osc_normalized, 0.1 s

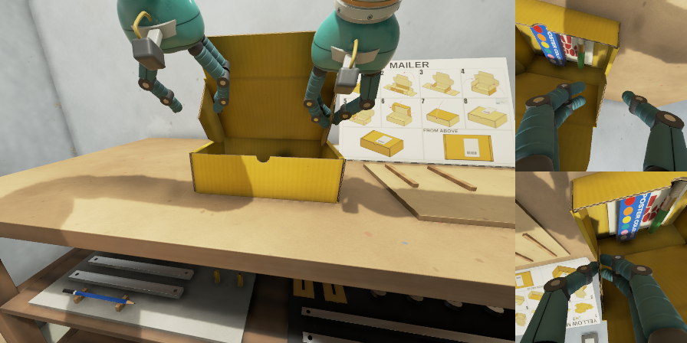R 542 -44 134, 66 2 -75, 9 99 11, 0, tips 0 -10 145, 12 5 146, -12 5 147. L 507 169 156, 65 1 -76, -13 99 -10, 53, tips 0 39 145, 12 -30 146, -12 -31 146. Base. Head 10 20. Camera 188 16 159, 93 16 -34, 17 -99 0

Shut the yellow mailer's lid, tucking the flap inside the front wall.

[0.000, 0.000, 0.000, 0.000, 0.000, 0.000, 1.00, 0.000, 0.000, 0.000, 0.000, 0.000, 0.000, 0.000, 0.000, 0.000, 0.007, 0.103, 0.025, 0.005, 0.006, -0.035, 0.21, 0.000, 0.000, 0.000, 0.000, 0.000, 0.000, 0.000, 0.000, 0.000, 0.000, 0.000, 0.000, 0.000, 0.000]
